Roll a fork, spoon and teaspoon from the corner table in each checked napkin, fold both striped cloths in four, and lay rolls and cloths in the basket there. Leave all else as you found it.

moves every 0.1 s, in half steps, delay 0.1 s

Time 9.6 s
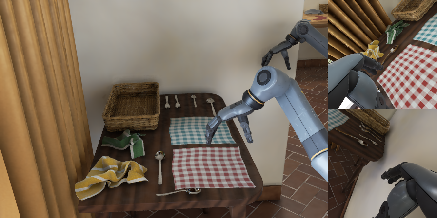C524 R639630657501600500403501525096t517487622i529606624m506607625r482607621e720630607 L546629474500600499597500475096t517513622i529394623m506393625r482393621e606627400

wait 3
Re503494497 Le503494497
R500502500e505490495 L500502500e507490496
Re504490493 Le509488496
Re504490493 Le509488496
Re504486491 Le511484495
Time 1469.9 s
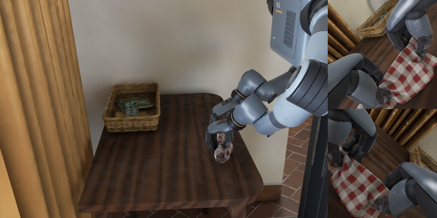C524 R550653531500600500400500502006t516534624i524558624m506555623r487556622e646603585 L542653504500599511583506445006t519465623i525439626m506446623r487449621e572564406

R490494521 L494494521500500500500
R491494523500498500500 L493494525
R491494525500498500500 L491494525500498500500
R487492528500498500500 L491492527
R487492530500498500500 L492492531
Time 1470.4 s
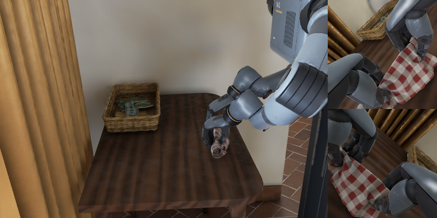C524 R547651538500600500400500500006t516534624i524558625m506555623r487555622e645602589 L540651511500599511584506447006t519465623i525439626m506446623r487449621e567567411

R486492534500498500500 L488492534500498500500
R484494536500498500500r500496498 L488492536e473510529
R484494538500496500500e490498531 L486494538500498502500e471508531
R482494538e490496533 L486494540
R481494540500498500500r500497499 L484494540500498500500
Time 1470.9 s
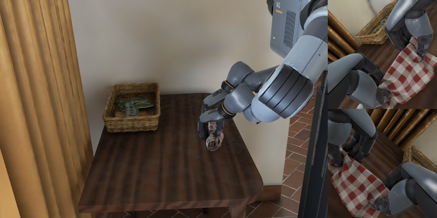C524 R542649548500600500400500498006t516534624i524558625m506555623r487555621e643602596 L536649521499599511586506449006t519465623i525439626m506446623r487449621e560570419

R481494542500498500500 L485494542
R481496544500496502500 L485496544500498500500
R481496544500496502500 L483496544
R479496547 L483494546500498500500
R477496547500498500500 L483494546500496500500e477510545
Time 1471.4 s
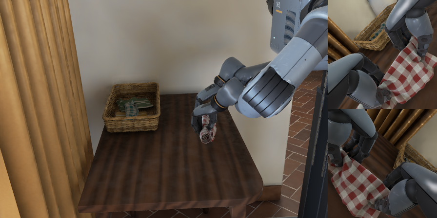C524 R538648559500600500400500495006t516534624i524558625m506555623r487555621e641600602 L532648532499599511587506450006t519465623i525439626m506446623r487449621e556574427

R477496547502496500500 L481496548e477508547
R477496549502496500500 L481496548500498502500e481510544
R477496549500496500500 L481496548500498502500e483510544
R479496547500496500500 L481496546500498500500e485508546
R479496547500496500500 L483496546500498500500e487508546
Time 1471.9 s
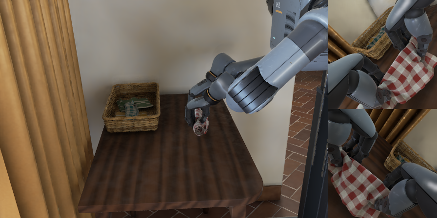C524 R531648573500600500400500492006t516534624i524558625m506555623r487555622e637598611 L527647545499599510588506454006t519465623i525439626m506446623r487449621e550577439

R479498549500496500500i499493498 L483498546500496500500e489508548
R479498547500496500500 L483498546e491506545
R477498545500496502500 L483496544500498500500e491506545
R479498545 L483496544500496502500e493504543
R481496542500496500500 L485498542
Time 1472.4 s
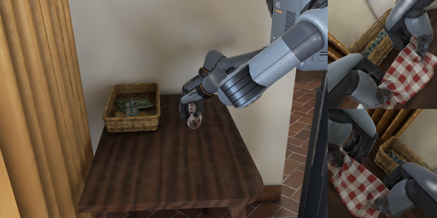C524 R525647587500600500401500488006t516534624i524558625m506555623r487555621e633593621 L521647559499599510590506458006t519465623i525439626m506446623r487449621e547579455

R481498542 L484498540500498500500
R482498540500496500500 L484498540500498500500
R482498538 L486498538
R484498536 L488496536502498502500
R486496532500498500500 L488496532e498496534
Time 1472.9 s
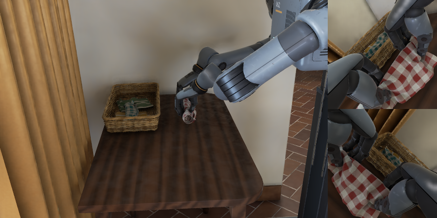C524 R520647597500600500401500485006t516534624i524558625m506555623r487555621e630589626 L517647569498600510591506459006t519465623i525439626m506446623r487449621e547580464

R487498530 L489498529500498500500
R487498530500498502500 L489498529
R489498527 L491498527
R491498523502498500500 L493496523
R490496519 L492496521
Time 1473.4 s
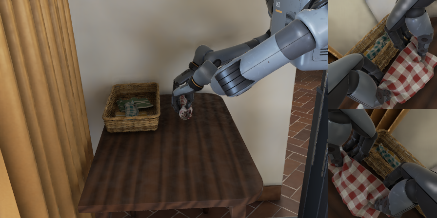C524 R517647605500600500401500484006t516534624i524558625m506555623r487555621e627585630 L514646577498599510592505461006t519465623i525439626m506446623r487449621e547580473

R492498517 L492498519
R494498515 L494498515500498500500
R497498508
L500498502
hold
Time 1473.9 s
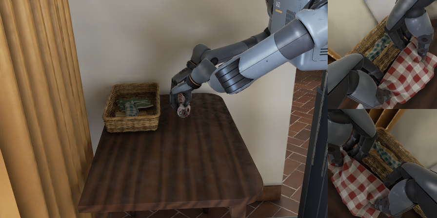C524 R515646609500600500401500483006t516534624i524558625m506555623r487555621e625583632 L513646581498600510592505462006t519465623i525439626m506446623r487449621e548579478

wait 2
L500500500500502500500
L502498500
Re501502506 Le494500497
R500498500e501506508 Le491506495
Re501510508 L500498500e493512495
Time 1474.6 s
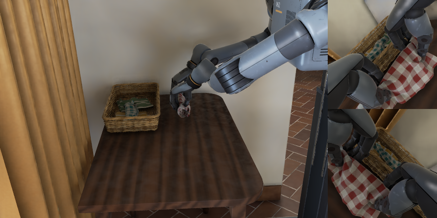C524 R516646609500600501401500483006t516534624i524558625m506555623r487555621e625584632 L513646580498599510592506462006t519465623i525439626m506446623r487449621e547579478

Re501512508 Le493512495
Re501514508 Le491516495
Re501518508 Le491518493
Re501520510 Le491520493
Re501520510 Le491524493
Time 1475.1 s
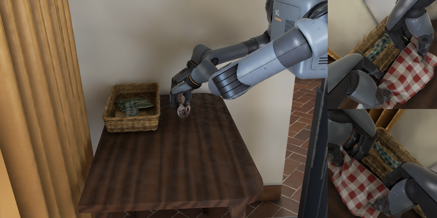C524 R515646609500600501401500483006t516534624i524558625m506555623r487555621e626589635 L513646580498599510592506462006t519465623i525439626m506446623r487449621e545585476

R500498500e501522510 Le491524495
Re501522510 Le489522495
Re499522510 Le489524495
Re499524510 Le491526495
Re499524508 Le492524497
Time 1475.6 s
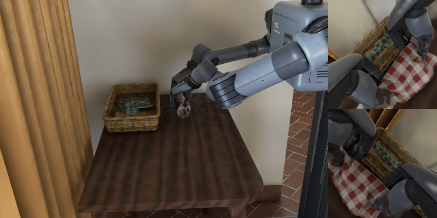C524 R515646609500600500401500483006t516534624i524558625m506555623r487555621e626595637 L513646580498599510592506462006t519465623i525439626m506446623r487449621e542592475

Re499524508 Le492522497
R502498500e499524508 Le492524497
Re499526508 L502500500e492526499
Re497528508 Le492526499
Re495530507 Le492526499
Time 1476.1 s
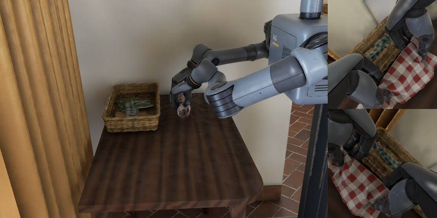C524 R516646609500600501401500483006t516534624i524558625m506555623r487555621e625601639 L513646580498599510592506462006t519465623i525439626m506446623r487449621e541597474

R500500498e495528507 Le492524499
Re496522504 L500500500e494518501
Re496516502 Le496514500
Re498512502 Le498510500
Re498510502 Le498508500
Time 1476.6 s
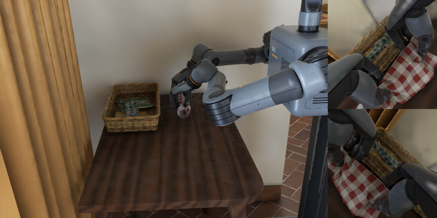C524 R516646609500600501401500483006t516534624i524558625m506555623r487555621e624608641 L513646580498599510592505462006t519465623i525439626m506446623r487449621e539603474

hold
R500502500
hold
hold
hold
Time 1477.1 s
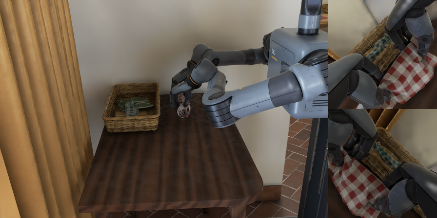C524 R515646609500600501401500483006t516534624i524558625m506555623r487555621e624609641 L513646580498600510592506462006t519465623i525439626m506446623r487449621e539604474

hold
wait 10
R500492500498498500500 L503492506
R498486504 L503486510502502502500
R499482506 L501482510
R499480506 L499480510
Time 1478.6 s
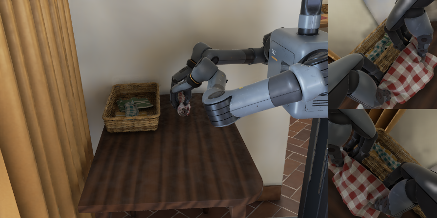C524 R515644610500600500402500483006t516534624i524558625m506555623r487554621e624608641 L513644582497599511592507461006t519465623i525439626m506446623r487449621e539603475

R497478506 L497476512
R495476509 L497474512
R493474509 L495474513
R491474509 L493474513
R489474509 L492474515
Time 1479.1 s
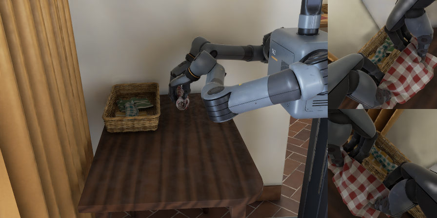C524 R514638612500600500402500483006t516534624i524558625m506555623r487554621e623607642 L512638584497599511592506461006t518465623i525439626m506446623r487449621e538601478

R487474512 L490472515
R483472512 L484472516
R477472513500498502500 L480472516
R471472513 L474470517500502502500
R467474514500500504500 L468472518500502504500
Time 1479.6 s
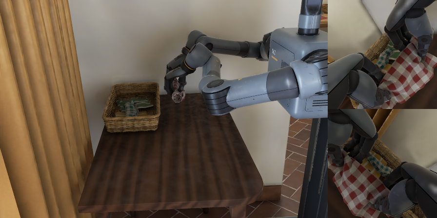C524 R509631616499600500402499482006t516534624i524558625m506555623r487554621e618605644 L507631588497599510592506461006t518466623i525439626m506446623r487449621e538597482

R461478511 L464476516500500504500e498476518
R459484509498500504500 L461482513500500504500e498478514
R458490505501498506500 L459488509500502504500e499484512
R458496503501498506500 L459494507500502504500
R454498501 L456496505501502506500
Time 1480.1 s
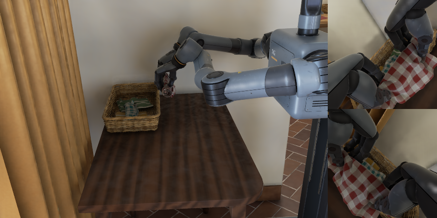C524 R498627619496600500402496482006t516534624i524558625m506555623r487554621e610602645 L496627591494599510592509461006t518466623i525439626m506446623r487449621e538592486

R452500500500500504500 L454498505
R452500500501500506500 L452500504501500506500
R452500500499500506500 L452500504
R453500497499498506500 L454500503501502506500
R453502497501498506500 L456500503501502506500e501480510
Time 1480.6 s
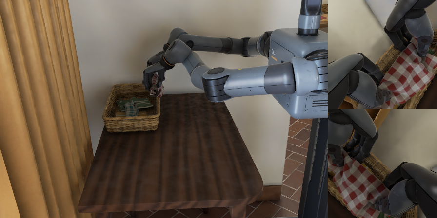C524 R485627620492600499402492483006t516534624i524558625m506555623r487554621e599600646 L483627592490599510591513461006t518466623i525439626m506446623r487449621e538590490

R455504497501500506500 L460502501503502506500e495470509
R459508497501500506500 L460504501503502506500e497474510
R461516496501500508500 L462512500501500506500e502478516
R463522496499500508500 L464520502501500506500e506486517
R467528496499498506500 L468526502501502506500e506488515
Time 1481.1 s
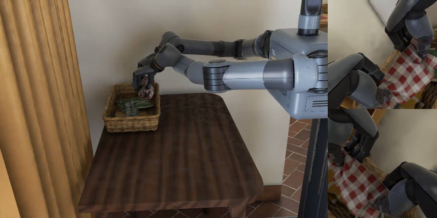C524 R474630620487599499402487483006t516534624i524558625m506555623r487554621e590602643 L472630592485598510591518461006t518466623i525439626m506446623r487449621e539585493

R471530495500498504500 L474528501e506492517
R477530497 L480526500e506496519
R486528498500500504500 L486524502500502502500e508496515
R490526497 L492526501e506496513
R492526497 L494526503e508498515
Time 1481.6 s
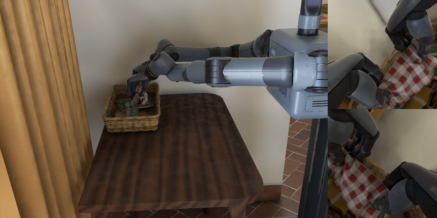C524 R468638620484599499403484483006t516534624i524558625m506555623r487554621e586607641 L465637592483598510590520461006t518466623i525439626m506446623r487449621e540583498

R494526497 L494524501e507502511
R496526496 L496524500e507502509
R496524496 L498522502
R498522496 L500520502
R500520496 L500520502
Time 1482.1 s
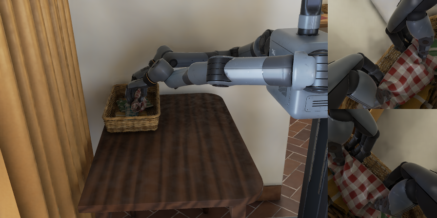C524 R466645620484599499403484483006t516534624i524558625m506555623r487554621e585610639 L464644592483598510590520461006t518466623i525439626m506446623r487449621e542583501

R500518496 L500516502
L502508502
hold
hold
L502500502502500500500
L502500502
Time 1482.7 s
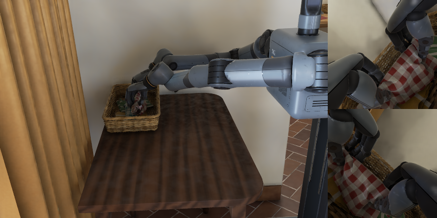C524 R466648619484599499403484483006t516534624i524558625m506555623r487554621e585611638 L464647592482598510590520461006t518466623i525439626m506446623r487449621e543586502

hold
Rm500499500
hold
Rt502515496
hold
Ri499492498
Rt502516495
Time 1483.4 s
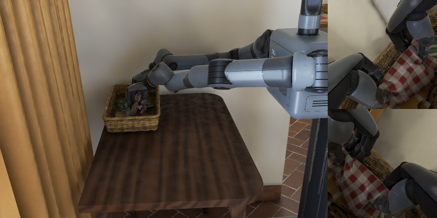C524 R466648619484599499403484483006t517534624i524558625m506554623r487554621e585611638 L464647592482598510590520461006t518466623i525439626m506446623r487449621e543586502

hold
Rm500499500
hold
hold
Ri499491497
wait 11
R502502498 L502500502
R504506498 L504504502
R504508498 L506506501
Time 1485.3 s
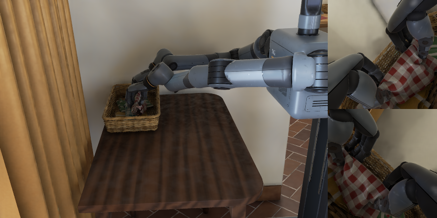C524 R466648620484599499403484483005t517534624i524558625m506553623r487554621e585611638 L464647592482598510590520461006t518466623i525439626m506446623r487449621e543586502

R504508496 L506508501
R506510495 L506510501
R506510497 L508510501
R506512499 L508512503
R508512497 L508512503
